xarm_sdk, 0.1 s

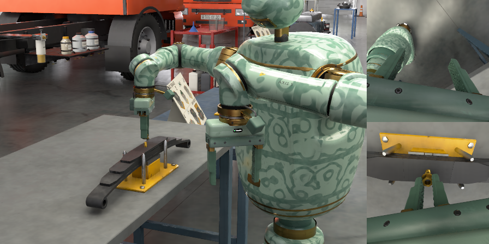R 324 -365 148, 1 0 -100, 55 83 1, 16. L 407 292 228, -1 -1 -100, 95 -31 -1, 79. Base. Camera 989 1192 619, -44 -86 -25, -89 46 0
right.set_servo_cartesian([323.9, -364.6, 147.6, 179.7, 0.5, 146.6])
right.set_gripper_position(125)
left.set_servo_cartesian([406.9, 291.5, 227.6, -179.3, 0.6, 71.9])
left.set_gripper_position(612)
base.move(0.0, 0.0, 0.0)

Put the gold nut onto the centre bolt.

right.set_servo_cartesian([324.2, -364.6, 137.2, 179.5, 0.7, 146.0])
right.set_gripper_position(2)
left.set_servo_cartesian([406.9, 291.6, 227.5, -179.3, 0.6, 71.9])
base.move(0.0, 0.1, 0.0)
